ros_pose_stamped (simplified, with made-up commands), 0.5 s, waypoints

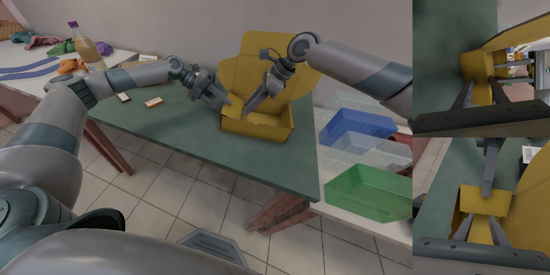R 646 6 85, -1 42 -91, 100 0 -1, 46. L 648 99 71, 2 -84 -53, 1 -53 84, 46. Base. Head 17 49. Camera 130 24 465, 62 19 -76, 30 -96 0
right_pose: {position: {x: 0.6455, y: 0.0060, z: 0.0853}, orientation: {x: -0.690, y: -0.692, z: -0.149, w: 0.154}}
right_gripper: {position: 0.0464}
left_pose: {position: {x: 0.6480, y: 0.0995, z: 0.0705}, orientation: {x: 0.876, y: 0.007, z: 0.005, w: 0.482}}
left_gripper: {position: 0.0460}
base: {forward: 0.0000, left: 0.0000, turn_left: 0.000}
head: {pan: 0.301, tilt: 0.859}

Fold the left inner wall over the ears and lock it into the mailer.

right_pose: {position: {x: 0.6464, y: 0.0173, z: 0.0721}, orientation: {x: -0.690, y: -0.692, z: -0.149, w: 0.154}}
left_pose: {position: {x: 0.6469, y: 0.1005, z: 0.0679}, orientation: {x: 0.878, y: 0.006, z: 0.007, w: 0.478}}
left_gripper: {position: 0.0456}
base: {forward: 0.0000, left: 0.0001, turn_left: 0.000}
